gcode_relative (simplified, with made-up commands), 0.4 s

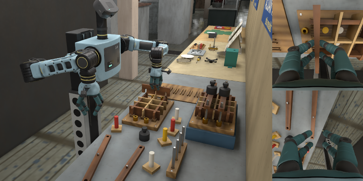R 273 -498 215, 0 0 -100, -94 -34 0, 26, tips 19 -21 131, 19 21 131, -19 21 131, -19 -21 131. L 379 64 126, 0 2 -100, 0 -100 -2, 5, tips 18 9 130, 19 -12 131, -19 -12 130, -19 10 130. Base. Camera 797 -1253 693, -36 85 -39, 92 39 0

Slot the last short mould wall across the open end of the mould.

T1 G91 G1 X0.0 Y0.0 Z0.0 A0.0 B0.0 C0.0 S25.8
T2 G91 G1 X0.0 Y-0.1 Z-9.7 A0.0 B0.0 C0.0 S0.4
